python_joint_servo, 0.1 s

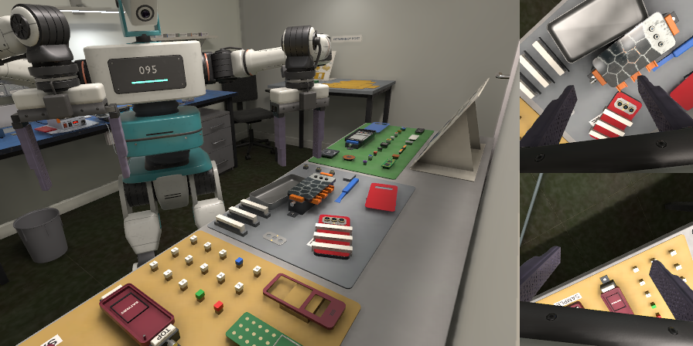R joints 105 26 -92 78 -78 97 -127, 521 -131 190, 0 0 -100, 0 100 0, 128. L joints 103 57 -95 94 97 -95 44, 481 327 146, 1 0 -100, -12 99 0, 88. Torso joints 311. Camera 1133 40 417, -88 25 -40, 29 96 -5
right.servo_j([1.831, 0.448, -1.598, 1.369, -1.356, 1.701, -2.210])
right.gripper.move(0.128)
left.servo_j([1.799, 0.999, -1.654, 1.649, 1.694, -1.666, 0.775])
left.gripper.move(0.088)
torso.move(0.311)

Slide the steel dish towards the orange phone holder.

left.servo_j([1.771, 1.147, -1.657, 1.809, 1.673, -1.640, 0.883])
left.gripper.move(0.048)
